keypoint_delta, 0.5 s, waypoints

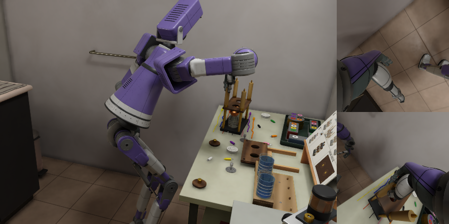R 358 499 1647, 0 100 -1, -9 1 100, 17, tips 15 31 124, 25 63 125, 6 62 125, -10 43 56. L -199 1027 1923, -25 59 -76, -7 -80 -60, 96, tips 15 12 123, 21 -106 124, 4 -106 125, -13 -107 122. Base. Camera 1512, 2 37 93, 100 -5 0

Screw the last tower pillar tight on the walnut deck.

R501500501479500522516500480t502518495i498492498m500493497r500500500 L500500500 B500500500
